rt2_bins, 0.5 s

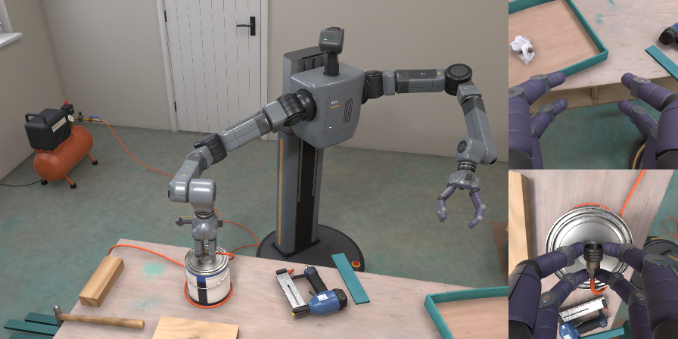R 354 -776 968, -10 3 -99, -85 52 10, 21, tips 22 -19 175, 22 21 174, -22 11 175, -22 -14 175. L 730 31 996, 43 -60 -67, -81 -59 0, 78, tips 22 48 176, 22 -49 176, -22 -49 176, -22 49 176. Camera 1423 -1269 2047, -71 45 -54, 55 84 -1

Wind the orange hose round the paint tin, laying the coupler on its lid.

0 127 127 119 128 128 126 244 128 128 128 128 128 128 128 128 128 128 128 128 128 128 128 128 128 128 124 128 128 128 128 128 128 128 128 128 128 128 128
